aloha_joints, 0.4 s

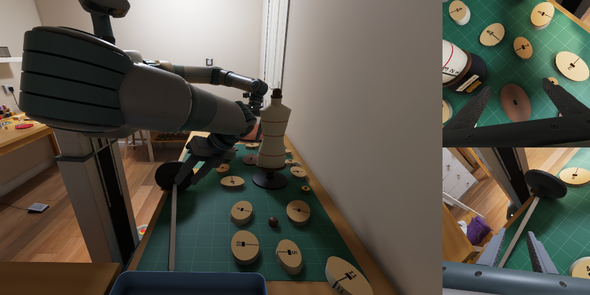R joints 102 50 -118 116 -53 80 -72, 380 -233 179, -60 16 -79, 67 63 -39, 46. L joints 81 54 -89 100 -71 78 -77, 547 251 137, -22 -38 -90, -87 49 0, 112. Torso joints 699. Base. Camera 563 -780 528, -13 91 -40, 99 13 -2
[1.415, 0.946, -1.562, 1.749, -1.244, 1.356, -1.350, 0.88, 1.783, 0.864, -2.057, 2.029, -0.925, 1.400, -1.252, 0.36, 0.699, 0.000, 0.000, 0.000]

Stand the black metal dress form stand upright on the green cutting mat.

[1.266, 0.994, -1.533, 1.624, -1.184, 1.160, -1.316, 0.88, 1.607, 0.876, -2.070, 2.015, -0.832, 1.171, -1.104, 0.36, 0.698, 0.000, 0.000, 0.000]
